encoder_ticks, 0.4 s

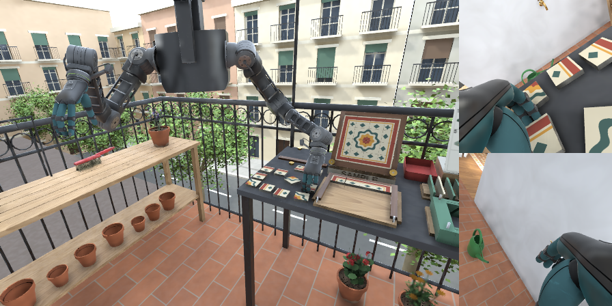R joints 33 26 -14 116 25 -104 23, 557 -244 375, 0 0 -100, 100 0 0, 96, tips 15 -12 123, 21 106 124, 4 106 125, -13 107 122. L joints -31 28 29 94 71 -57 -63, 308 513 17, 0 0 -100, -90 44 0, 49, tips 15 -13 124, 24 -77 125, 7 -78 125, -10 -41 62. Torso joints 487. Base. Camera 1209 273 533, -93 -10 -36, -8 99 -6
2425,2345,1890,3364,2332,869,2313,96,15,-12,123,21,106,124,4,106,125,-13,107,122,1696,2368,2383,3112,2860,1395,1327,49,15,-13,124,24,-77,125,7,-78,125,-10,-41,62,487,0,0,2048

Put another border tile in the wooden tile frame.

2426,2345,1890,3364,2332,869,2313,96,15,-12,123,21,106,124,4,106,125,-13,107,122,1685,2372,2438,3164,2807,1396,1482,35,16,-31,122,23,-69,124,6,-69,123,-10,-42,58,487,0,0,2048
